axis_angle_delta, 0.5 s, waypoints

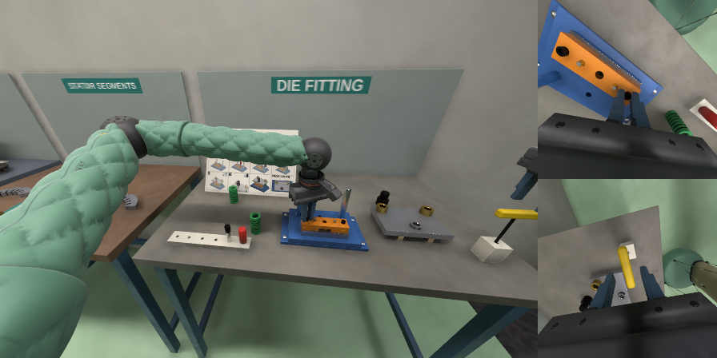R 603 -562 202, 0 0 -100, -100 -5 0, 44. L 597 -37 88, 1 -2 -100, -46 89 -2, 12. Base. Camera 150 10 464, 86 14 -49, 16 -99 -1

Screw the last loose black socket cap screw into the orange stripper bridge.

right position: 0.0 0.0 0.0
left position: 0.0 0.0 0.0; rotation: 0.01 -0.02 -1.00 63.9; gripper: 0.0
base: 0.0 0.0 0.0
